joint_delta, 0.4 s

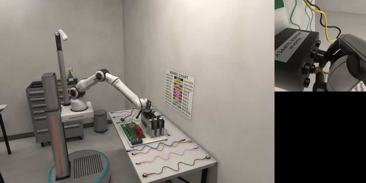R joints 45 53 74 40 94 140, 714 -304 157, 83 11 -55, -10 99 5, 4, tips 22 48 154, 25 84 157, 9 64 89, -15 61 79, -31 59 72. Torso joints 535. Base. Camera 62 -1672 814, 33 90 -29, 94 -35 -1

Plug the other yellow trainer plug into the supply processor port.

R496488519508472488496t505516492i503484491m500500500r500500500l501500500 B500500500
